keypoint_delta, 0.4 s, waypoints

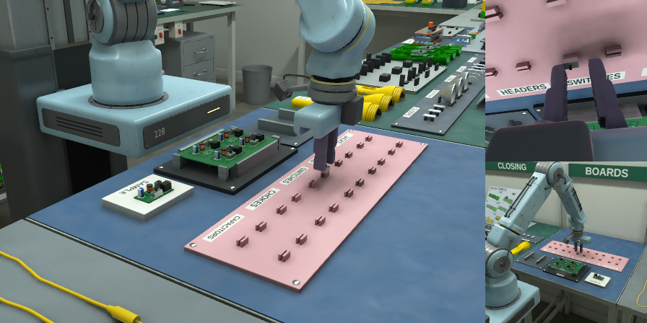R 127 288 716, 0 100 0, -54 0 -84, 21. Base. Camera 319, 0 38 92, 100 0 0

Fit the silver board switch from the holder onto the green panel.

R500503500499501497498500498
